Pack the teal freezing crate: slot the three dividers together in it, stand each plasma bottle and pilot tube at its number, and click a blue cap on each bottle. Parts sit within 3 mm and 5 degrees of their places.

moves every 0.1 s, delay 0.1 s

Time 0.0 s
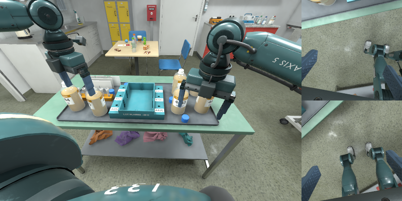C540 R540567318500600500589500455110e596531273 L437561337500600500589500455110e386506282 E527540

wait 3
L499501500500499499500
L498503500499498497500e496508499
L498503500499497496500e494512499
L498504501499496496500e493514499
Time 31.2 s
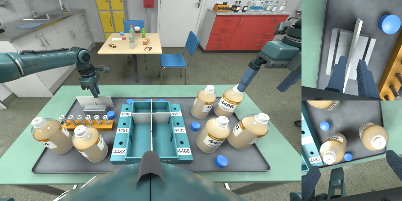C545 R583555318500600500600500500110e629530267 L428610367500600499501499400019e401534300 E500545

L500516500
L500508500
L500503500
hold
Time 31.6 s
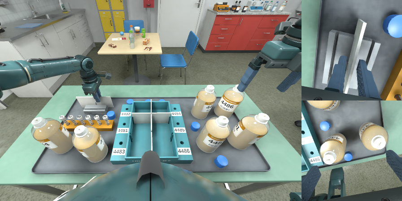C545 R583555318500600500600500500110e629530267 L428617367500600499501499400019e402538301 E500545

hold
L500500500500500500481
hold
hold
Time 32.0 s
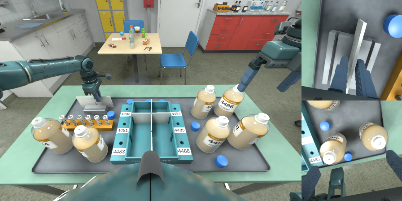C545 R583555318500600500600500500110e629530267 L428617367500600499501499400009e402538301 E500545

hold
L500498500
L500490500
L501480500
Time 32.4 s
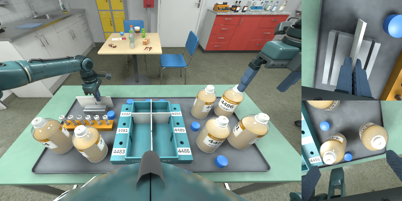C545 R583555318500600500600500500110e629530267 L428616367500600499501499400003e402538301 E500545

L502469498e496481496
L506462496
L519460487500500499500
L533463478
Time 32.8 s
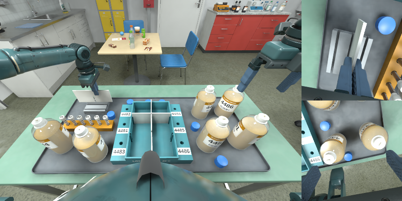C545 R583556318500600500600500500110e629530267 L431603365501600500501500400003e400532299 E500545

L543471471
L549482468499500499500e504484499
L552489466e508486502
L552493465499500498500e511490505
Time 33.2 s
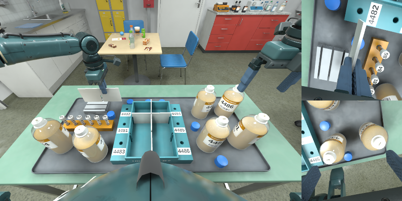C545 R583555318500600500600500500110e629530267 L450591353502600499501499400003e399524298 E500545

L552494466500500498500e514492507
L552494466e518492509
L553494465500500499500e523492511
L552494465e526491511
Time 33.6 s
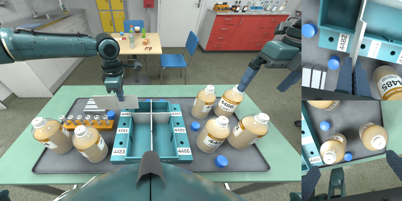C545 R583555318500600500600500500110e629530267 L473588338504600499501499400003e406520300 E500545

L552495466499500498500e530491511
L552496466e534492511
L550501467500500499500e537495511
L546506470500500499500e537498510
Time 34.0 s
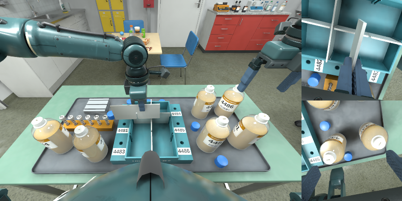C545 R583555318500600500600500500110e629530267 L496586323505600499502499400003e419516305 E500545

L532512478
L518515488500500499500
L506510495
L501503499
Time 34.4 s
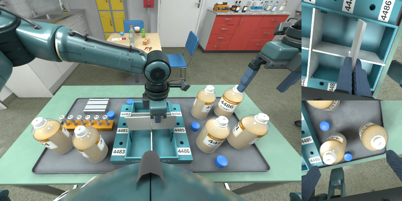C545 R583556318500600500600500500110e629530267 L508592314506600499502498400003e432517309 E500545

hold
hold
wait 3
L499500501
hold
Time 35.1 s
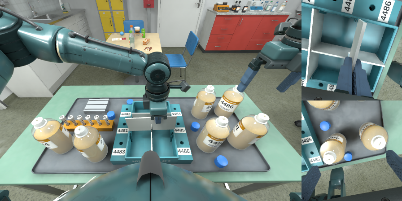C545 R583556318500600500600500500110e629530267 L508592314507600499502499400003e432517309 E500545

hold
hold
L500504500
L501508500
L501509499
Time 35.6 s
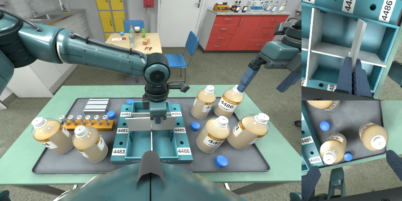C545 R583556318500600500600500500110e629530267 L508593315507600499502499400003e432518309 E500545

L500509500
L500509500
L500509500
L500508500
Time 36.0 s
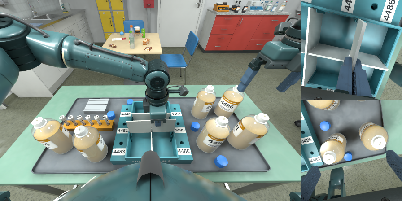C545 R583556318500600500600500500110e629530267 L508597315507600499502499400003e433520310 E500545

L500507500
L498505500
L496504500
L497505500
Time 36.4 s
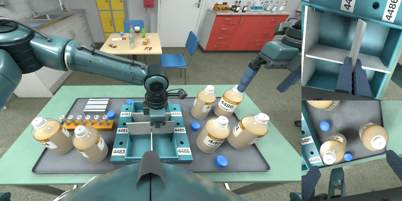C545 R583556318500600500600500500110e629530267 L507600314507600499502499400003e433522310 E500545

L499507500
L500511500500500502500e507501501
L501513500500500504500
L502514500500500504500
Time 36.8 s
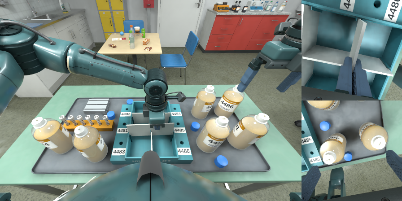C545 R583556318500600500600500500110e629530267 L507603314506600499501499400003e433523311 E500545

L501516500500500504500
L501519500
L501521500500500502500
L501518500
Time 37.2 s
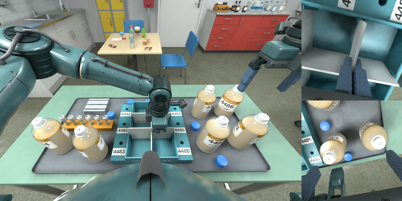C545 R583555318500600500600500500110e629530267 L508611314501600498502498400003e438526312 E500545

L500512500
L500507500
L500503500
L500501500
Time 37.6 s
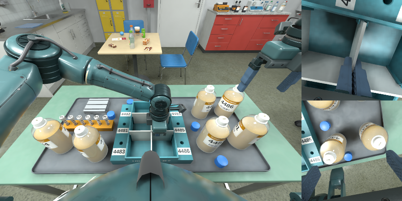C545 R583555318500600500600500500110e629530267 L508616314501600499501499400003e439530312 E500545

L500501500
hold
hold
L500501500500500500535
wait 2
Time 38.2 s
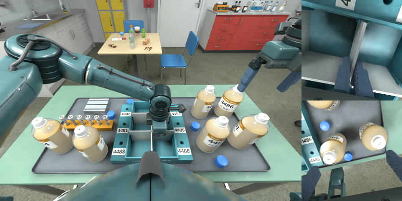C545 R583555318500600500600500500110e629530267 L508616314501600499501499400012e439530312 E500545

hold
hold
hold
L500495500
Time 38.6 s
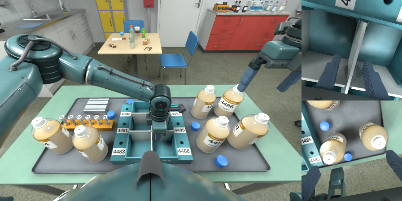C545 R583555318500600500600500500110e629530267 L508616314501600499501499400038e439530312 E500545

L500485500
L497476500e494482497
L493469501
L480470505
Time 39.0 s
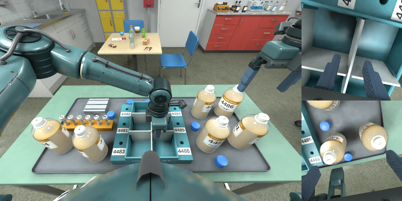C545 R583555318500600500600500500110e629530267 L507609314501600499501499400038e438526312 E500545

L462477509
L448484512
L442490513e446494482
L441494514e449496479
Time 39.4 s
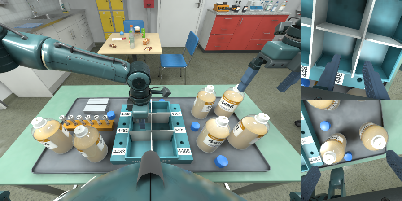C545 R583555318500600500600500500110e629530267 L490599319501600499501499400038e422520308 E500545

L441496514e452500476
L441497514e454502473
L441497514e457505471
L441497514e462505470
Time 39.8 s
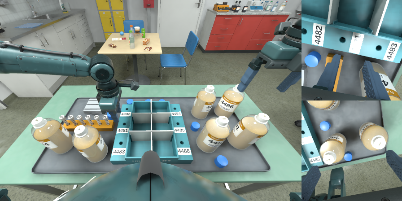C545 R583555318500600500600500500110e629530267 L464597325501600499501499400038e400520297 E500545

L440498514e467505470
L442500514e471507471
L445506512e476511475
L456511510e484509482
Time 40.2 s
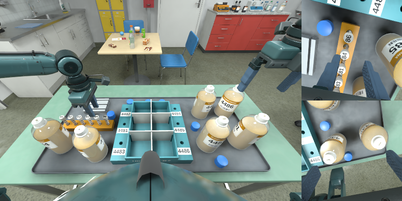C545 R583555318500600500600500500110e629530267 L438597331501600499501499400038e385522284 E500545

L473515507
L487513504
L496507501
hold
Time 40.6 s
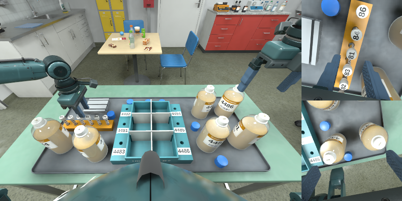C545 R583555318500600500600500500110e629530267 L427603333501600499501499400038e380526278 E500545

hold
hold
L500500500
L500501500
L500506500
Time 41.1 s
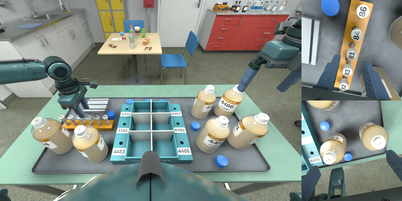C545 R583555318500600500600500500110e629530267 L427603333501600499501499400038e380526279 E500545

L500513500
L500520500
L500523500
L500521500
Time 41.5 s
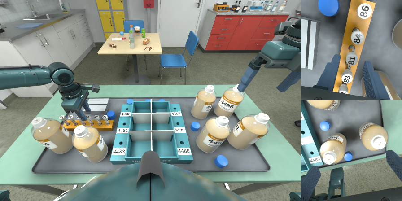C545 R583555318500600500600500500110e629530267 L428609333501600499501499400038e381528280 E500545

L500515500
L500508500
hold
hold
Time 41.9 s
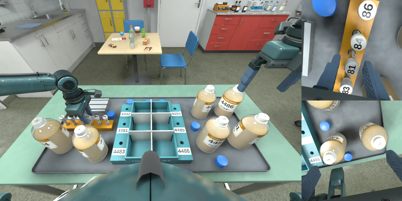C545 R583555318500600500600500500110e629530267 L427615333500600499501499400038e381531281 E500545

hold
L500500500500500500478
hold
hold
hold
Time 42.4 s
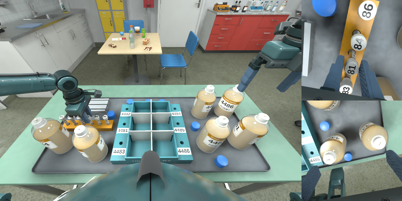C545 R583555318500600500600500500110e629530267 L427615333500600499501499400022e381531281 E500545

hold
hold
L500495500500500500495
L500487500
L500478500e498489495
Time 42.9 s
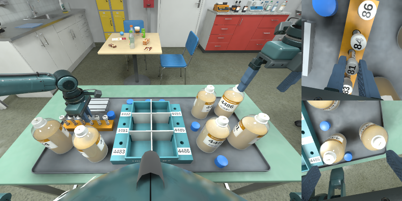C545 R583555318500600500600500500110e629530267 L427614333500600499501499400020e381531281 E500545

L500471499
L502463500
L505455500
L516457499
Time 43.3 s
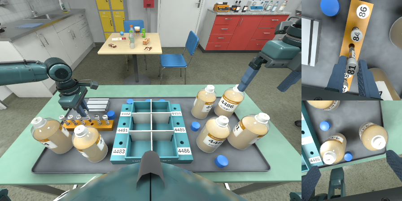C545 R583555318500600500600500500110e629530267 L428602333501600499501499400020e380526278 E500545

L530467498e513482512
L543481497e520482520
L552492497
L556500497
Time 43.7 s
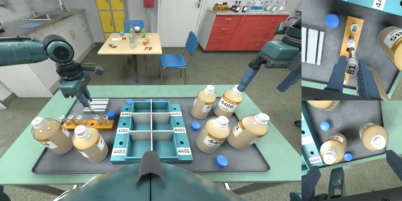C545 R583555318500600500600500500110e629530267 L440587332500600499501499400020e385519283 E500545

L556504497
L548513497e532498526
L535525498e526505521
L521530499e517511515
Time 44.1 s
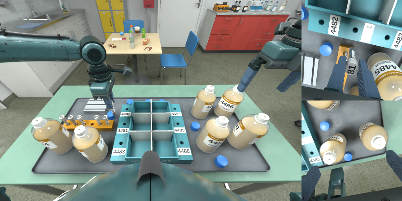C545 R583556318500600500600500500110e629530267 L463589331500600499501499400020e399517295 E500545

L510526500e509511509
L503517500
hold
hold
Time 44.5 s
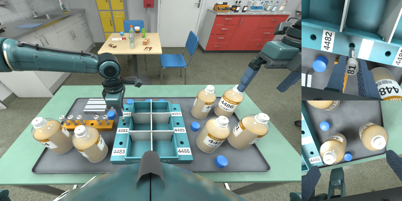C545 R583556318500600500600500500110e629530267 L469600331501600499502499400020e405521300 E500545

L499500500
hold
L500503500
L500506500
